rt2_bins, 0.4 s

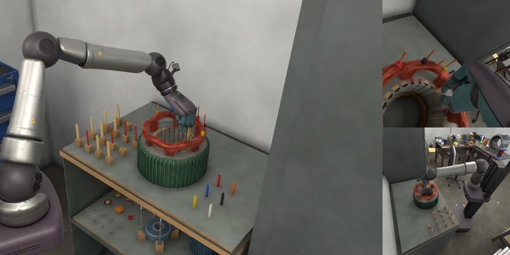R 602 104 201, -2 -2 -100, 58 -81 1, 0, tips 15 37 125, 16 56 125, 7 43 72, -10 40 66, -21 39 59. Base. Camera 18 -918 951, 43 72 -54, 88 -47 7

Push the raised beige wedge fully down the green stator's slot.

0 128 128 100 128 128 128 255 128 128 128 128 128 128 128 128 128 128 128 128 128 128 128 128 128 128
